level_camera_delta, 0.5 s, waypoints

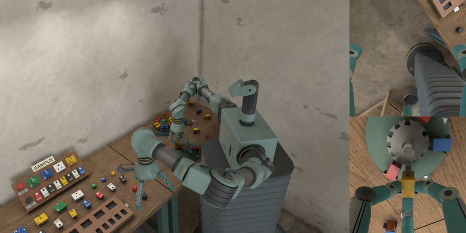R -4 1048 1309, -1 100 -1, -23 -1 -97, 18, tips 0 -18 147, 16 10 147, -13 7 145. L -113 779 688, 0 100 0, -61 0 79, 142, tips 0 82 147, 71 -41 147, -71 -41 147. Base. Camera 1159, -1 55 84, 100 2 0

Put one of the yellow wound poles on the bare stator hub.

R498518500501498498485t501513494i487486491m507496497 L500500500 B500500500
